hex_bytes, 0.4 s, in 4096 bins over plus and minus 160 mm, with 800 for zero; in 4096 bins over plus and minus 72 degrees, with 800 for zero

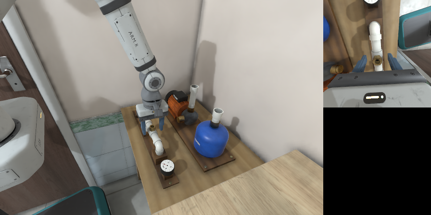R -31 418 442, -1 100 0, -93 -1 -37, 62. Base. Camera 514, 1 57 82, 100 -1 0

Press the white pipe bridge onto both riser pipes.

8088049238037FB7F9904800800800
